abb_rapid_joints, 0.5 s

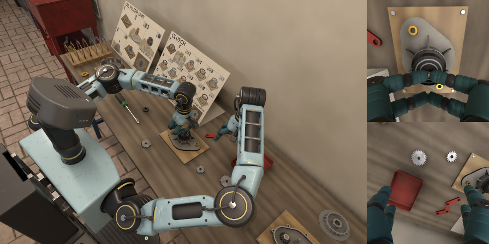R joints 127 53 -105 86 -69 106 111, 483 -302 181, 0 0 -100, -22 97 0, 112, tips 19 -66 131, 19 66 131, -19 66 131, -19 -66 131. L joints 104 0 -93 70 -75 92 -122, 464 -72 64, 0 0 -100, -98 22 0, 1, tips 19 10 108, 19 -8 108, -19 -6 108, -19 7 107. Torso joints 572. Base. Camera -21 -451 850, 51 40 -76, 66 -75 5
T_ROB_R: MoveAbsJ [126.8,52.9,-104.6,86.1,-69.1,106.4,110.5], vmax, fine, tool0;
T_ROB_R: g_MoveTo 111.7;
T_ROB_R: Set_thumb [18.6,-65.9,131.1];
T_ROB_R: Set_index [18.6,65.8,131.2];
T_ROB_R: Set_middle [-18.6,65.9,131.1];
T_ROB_R: Set_ring [-18.6,-65.8,131.2];
T_ROB_L: MoveAbsJ [104.4,-0.3,-92.7,70.5,-75.5,92.2,-122.0], vmax, fine, tool0;
T_ROB_L: g_MoveTo 1.2;
T_ROB_L: Set_thumb [18.6,9.9,107.5];
T_ROB_L: Set_index [18.6,-7.5,107.7];
T_ROB_L: Set_middle [-18.6,-6.3,107.5];
T_ROB_L: Set_ring [-18.6,6.7,107.4];
Set_torso [571.9];
Set_base [0.0,0.0,0.0];

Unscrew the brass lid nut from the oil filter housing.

T_ROB_R: MoveAbsJ [126.8,52.8,-104.6,85.8,-69.2,106.4,110.4], vmax, fine, tool0;
T_ROB_R: Set_thumb [18.6,-65.8,131.2];
T_ROB_R: Set_index [18.6,65.7,131.2];
T_ROB_R: Set_middle [-18.6,65.7,131.2];
T_ROB_R: Set_ring [-18.6,-65.7,131.2];
T_ROB_L: MoveAbsJ [109.4,-0.6,-97.8,74.6,-69.3,87.6,-48.7], vmax, fine, tool0;
T_ROB_L: g_MoveTo 0.0;
T_ROB_L: Set_thumb [18.6,8.6,107.1];
T_ROB_L: Set_index [18.6,-5.1,106.3];
T_ROB_L: Set_middle [-18.6,-4.6,106.2];
T_ROB_L: Set_ring [-18.6,5.1,106.1];
Set_base [0.1,0.1,0.0];
